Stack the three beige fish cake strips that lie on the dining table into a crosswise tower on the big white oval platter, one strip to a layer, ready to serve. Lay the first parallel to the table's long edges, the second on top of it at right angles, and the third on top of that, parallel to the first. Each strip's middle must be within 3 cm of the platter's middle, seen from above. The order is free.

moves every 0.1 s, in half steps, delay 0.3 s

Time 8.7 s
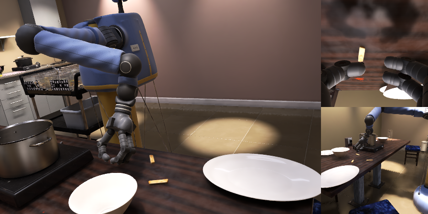C517 R446606456469583455580497440030t500473658i515526660m485526660e377491519

hold
R500494504
hold
R498494504
R498494504
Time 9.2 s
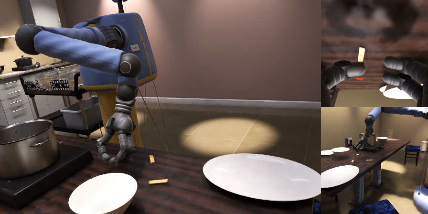C517 R446606456469583454580497440030t500473658i515526660m485526660e377491519

hold
hold
R482506491498516494500
R465516477496530490500e492526500
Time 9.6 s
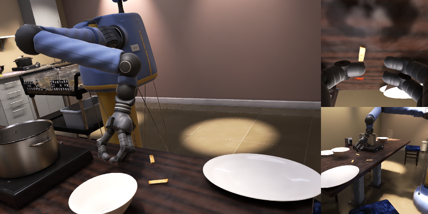C517 R446605456469583454580497440030t500473658i515526660m485526660e376491519

R455520474494534488500e486526502
R453518478494534488500e482520505
R459508483494530488500e482518505
R464506491494524492500e482522505
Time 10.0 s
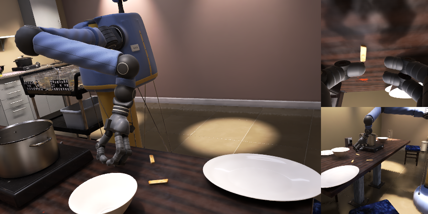C517 R441608453466584457571492430030t500473658i515526660m485526660e374495519

R470504495496516494500e484516505
R476504501498510496500
R486500502
R494498502498502500500
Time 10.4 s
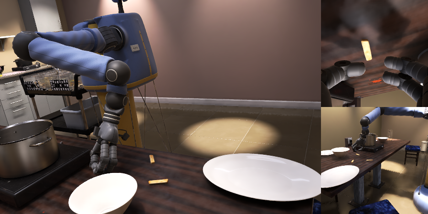C517 R432611449464585461554484417030t500473658i515526660m485526660e370498521

hold
hold
hold
R498500504
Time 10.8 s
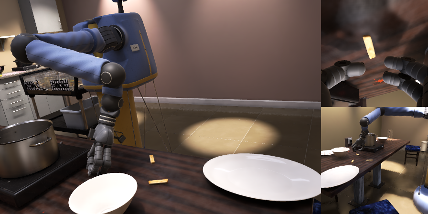C517 R430612449464585461551483415030t500473658i515526660m485526660e369499521

R496504506
R496506506
R496508504
R496508504
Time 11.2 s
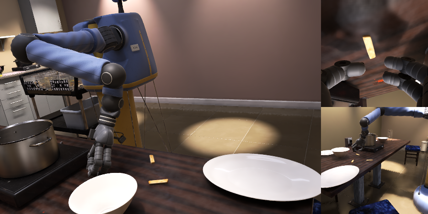C517 R430613449464585461551483416030t500473658i515526660m485526660e369499521

R496506504
R496506504e500512498
R498506504
R498508504
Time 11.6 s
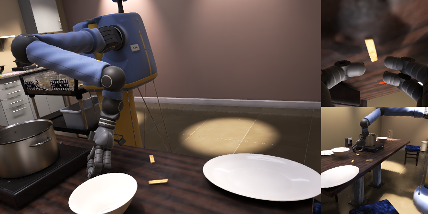C517 R429615449464585461551483416030t500473658i515526660m485526660e369499521

R500506504
R498508504
R498506502
R500506502
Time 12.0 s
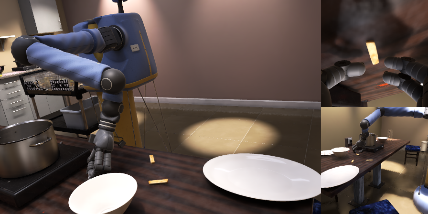C517 R429618450464585461551483416030t500473658i515526660m485526660e369501521

R500508504
R500508504
R498506502
R498506502
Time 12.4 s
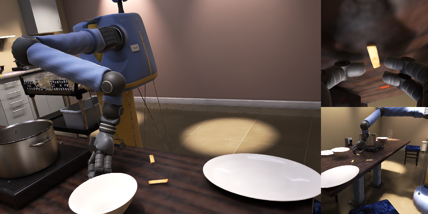C517 R429620450464585461551483416030t500473658i515526660m485526660e369501521

R500508502
R500508502
R500508504
R500496502
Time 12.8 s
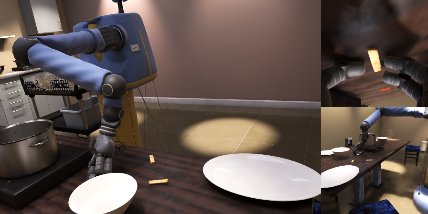C517 R428622450464585461551483416030t500473658i515526660m485526660e370501521

R500494502t500499501
R498496502
hold
hold
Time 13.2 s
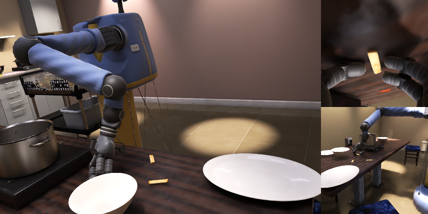C517 R429623450464585461551483415030t500473658i515526660m485526660e370502521

Rt500499501
Rt500504501i500495501m500495500
Ri500495500
Rt500504500i500495500m500495500
Rt500503500i500495500m500495500
Rt500503500i500495500m500495500
